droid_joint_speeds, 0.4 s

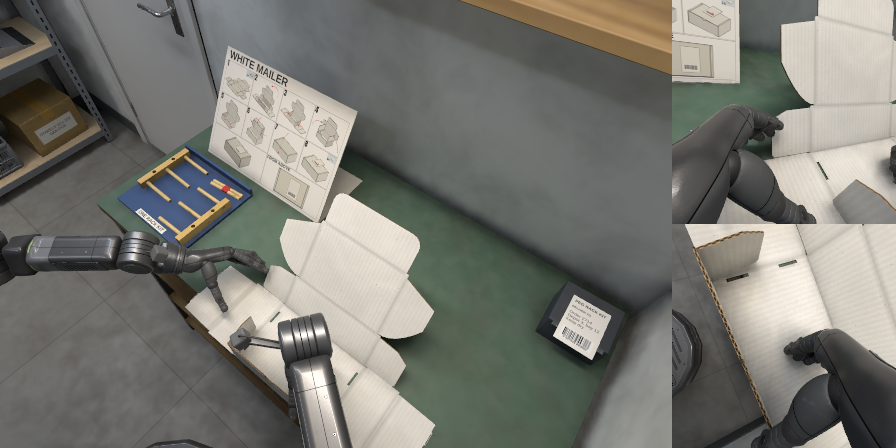R joints 82 40 -79 95 82 -88 20, 457 -174 47, -45 -26 -86, 70 49 -52, 96, tips 16 -11 123, 21 105 125, 4 106 125, -12 107 122, -28 104 102. L joints 56 46 -65 103 56 -30 71, 535 57 54, 1 -78 -62, -100 3 -5, 96, tips 15 12 123, 21 -106 124, 4 -106 126, -12 -107 122, -28 -103 103. Torso joints 267. Base. Camera 333 -366 862, 46 38 -81, 64 -77 0

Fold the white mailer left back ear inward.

[0.00, 0.00, 0.00, 0.00, 0.00, 0.00, 0.00, 0.00, -0.002, 0.003, 0.001, 0.000, 0.000, 0.000, 0.000, 0.000, 0.000, 0.000, 0.000, 0.000, 0.000, 0.000, 0.000, 0.19, -0.27, 0.04, -0.41, 0.11, -0.43, 0.24, 0.00, 0.000, 0.000, 0.000, 0.000, 0.000, 0.000, 0.000, 0.000, 0.000, 0.000, 0.000, 0.000, 0.000, 0.000, 0.000, 0.000, 0.000, 0.000, 0.000]
